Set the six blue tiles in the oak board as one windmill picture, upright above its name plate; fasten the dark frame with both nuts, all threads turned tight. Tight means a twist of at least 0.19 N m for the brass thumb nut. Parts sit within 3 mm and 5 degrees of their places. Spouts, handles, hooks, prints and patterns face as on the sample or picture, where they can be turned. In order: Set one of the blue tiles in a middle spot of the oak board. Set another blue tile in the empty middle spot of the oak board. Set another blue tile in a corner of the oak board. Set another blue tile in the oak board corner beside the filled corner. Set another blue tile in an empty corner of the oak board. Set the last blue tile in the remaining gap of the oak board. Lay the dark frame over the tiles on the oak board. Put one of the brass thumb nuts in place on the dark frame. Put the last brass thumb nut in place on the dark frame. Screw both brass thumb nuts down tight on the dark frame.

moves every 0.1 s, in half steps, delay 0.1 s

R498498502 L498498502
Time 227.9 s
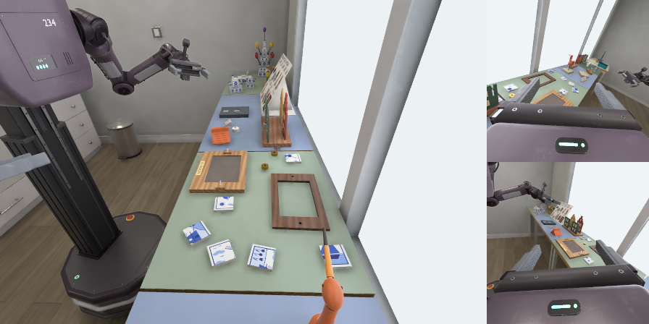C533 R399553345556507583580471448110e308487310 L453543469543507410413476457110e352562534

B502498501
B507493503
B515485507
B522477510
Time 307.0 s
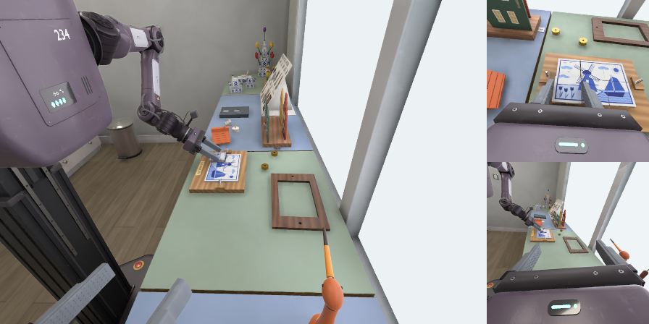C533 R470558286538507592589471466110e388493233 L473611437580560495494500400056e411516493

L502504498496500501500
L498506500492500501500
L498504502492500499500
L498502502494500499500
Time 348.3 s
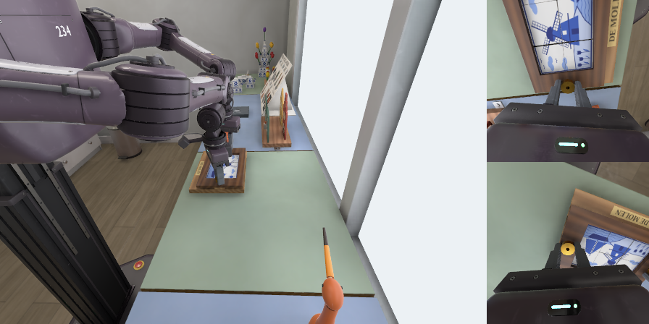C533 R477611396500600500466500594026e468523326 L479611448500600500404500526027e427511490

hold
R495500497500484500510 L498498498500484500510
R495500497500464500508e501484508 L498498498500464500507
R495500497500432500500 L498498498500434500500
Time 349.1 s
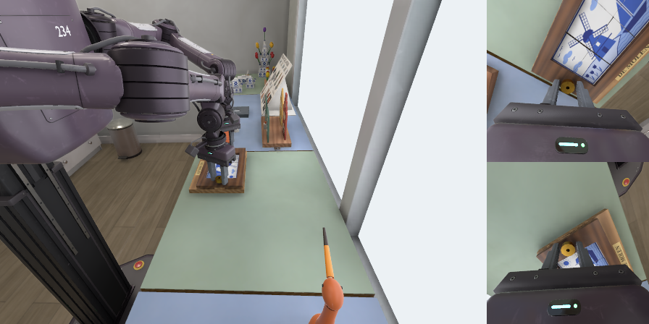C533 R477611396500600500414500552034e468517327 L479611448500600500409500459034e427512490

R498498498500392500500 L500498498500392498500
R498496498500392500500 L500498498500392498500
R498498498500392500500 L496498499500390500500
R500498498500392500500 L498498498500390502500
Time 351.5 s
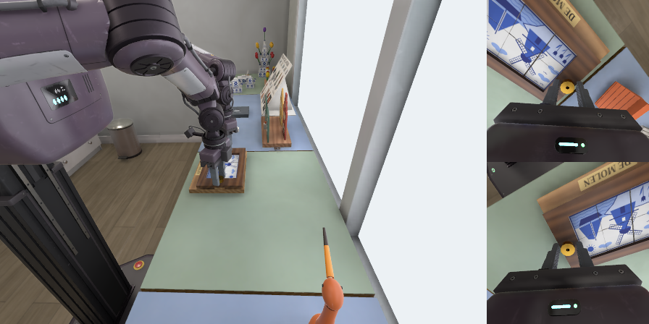C533 R477611396500600500533500594034e467502333 L479611449500600500441500580034e425514490

R500500498500528500500 L498498498500528500500
R500500498502566500500 L498498498500566500500
R500500498500596500500 L498498498500594500500
R500500498500608500500 L498500498502606500500
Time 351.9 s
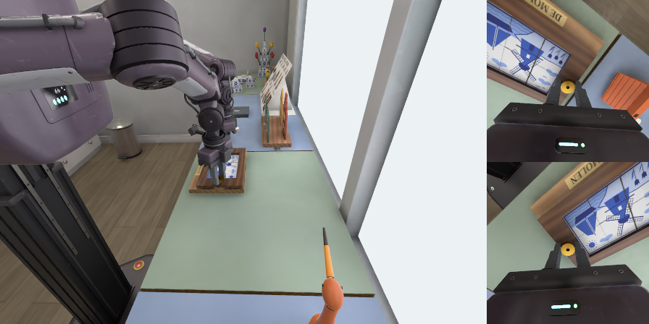C533 R477611396500600500562500579026e468506331 L480611449500600500470500595027e425514490

R500500498500610500500e501528494 L498500498500608500500e506494499
R498500498500608500500 L498500500500608500500
R498500498500608498500 L498500500500610500500
R498500498500608500500 L498500500500608500500
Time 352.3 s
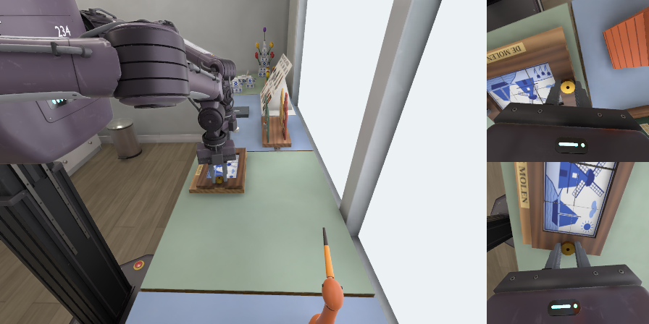C533 R477611396500600500600500507026e468513329 L480611449500600500550500587027e426513490

R498500498500608500500 L498500500500608500500
R498500498500608500500e497522496 L498500500500608500500
R498500498500608500500e499504504 L498500500500608498500
R498500498500608500500e499502504 L498500500500608498500
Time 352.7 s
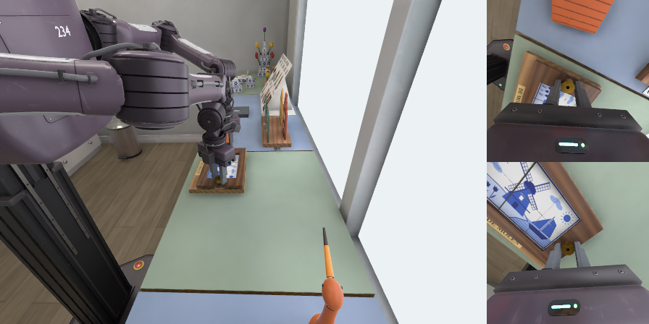C533 R477611396500600500572500431026e468519327 L479611448500600500598500521027e426513490

R497500496500608500500e500498500 L498500500500608500500
R497500496500608500500e500496502 L500500500502608500500
R497500496500608500500e498504502 L500500500502608498500e506494501
R497500496500608500500e499502504 L500500500500608498500
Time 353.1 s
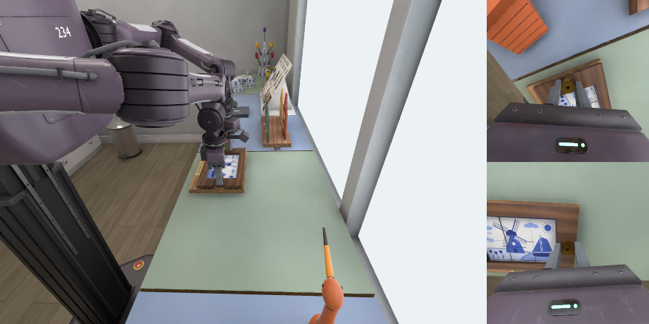C533 R477611396500600500498500400026e468519327 L479611449500600500582500442027e426513490

R497500496500610500500e499502504 L500500500500610500500
R497500496500608500500e499504506 L500500500500608500500
R497500496500608500500e499502506 L500500500500608498500
R497500496500608500500e499502504 L500500498500608498500
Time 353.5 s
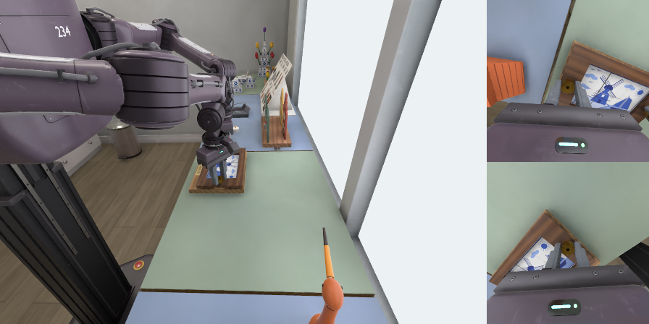C533 R477611396500600500424500434026e468519327 L479611449499600500512500401027e427512490

R497500496500608500500e499500506 L500500498500608498500
R497500496500610500500e499502504 L500500498500610500500
R497500496500610500500e499502504 L500500498500610500500
R498500498500608500500e499500504 L500500498500608498500
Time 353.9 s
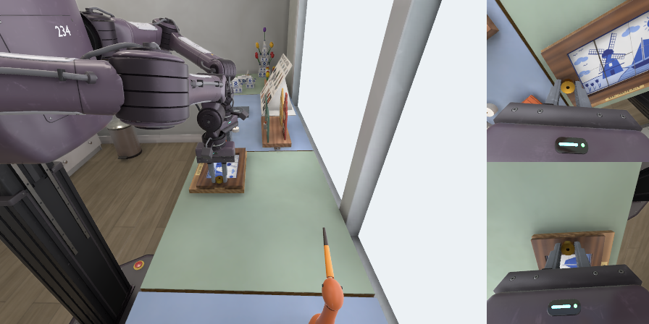C533 R477611396500600500401500513026e468519327 L479611449499600500434500425027e427511490

R498500498500608500500e498502502 L498500498500608498500
R498500498500608500500e498502500 L498500498500608500500
R498500498500600500500e498504500 L498500498500600500500
R498500498500562500500 L498500498500562500500
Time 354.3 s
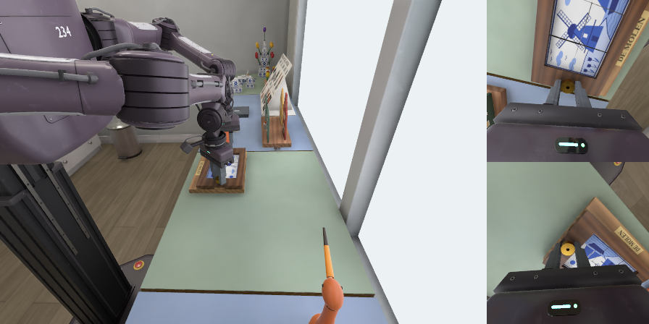C533 R477611396500600500441500581026e468519327 L479611449500600500400500497027e427511490

R498500498500522500500 L498500498500522500500
hold
hold
R497500496500484500510 L498500498500484500510
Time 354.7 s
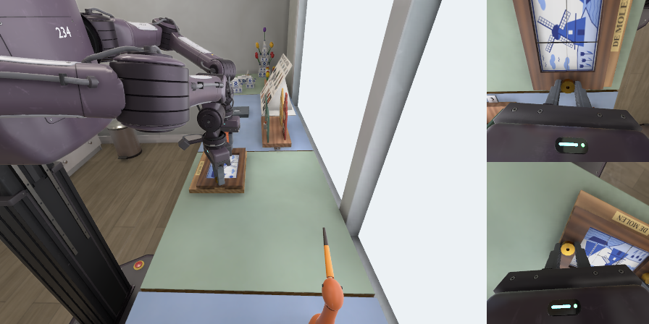C533 R477611396500600500458500591026e468520327 L479611449500600500401500515027e427511490

R497500496500464500508 L498500498500464500507
R497500496500434500500 L498500498500434500500
R498500498500406500500e500470510 L500498498500406500500
R498498500500394500500 L500496498500394500500
